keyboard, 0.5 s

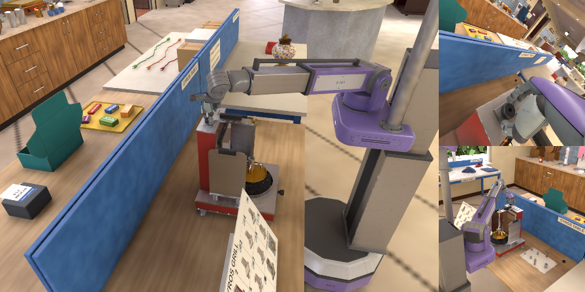R -46 604 1010, 0 100 1, -24 0 97, 39, tips 13 20 121, 24 74 123, 5 74 123, -8 29 69, -17 31 59. Base. Camera 1021, 0 59 81, 100 1 0

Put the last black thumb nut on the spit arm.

> a1 r31 w7 q1 z2 thumb 0 2 0 index 0 -2 0 middle 1 -1 0 ring -1 2 6 little 0 2 6
